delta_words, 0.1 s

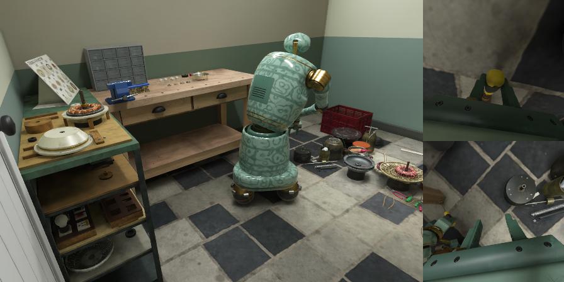R 664 917 2075, -1 95 30, 100 0 1, 51. L 403 1146 2078, -13 97 18, -83 0 -55, 32. Base. Camera 1237, -2 42 91, 100 5 0

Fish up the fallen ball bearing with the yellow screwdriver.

R right 0 L up 4 tipaway 1 close 10 B500500500
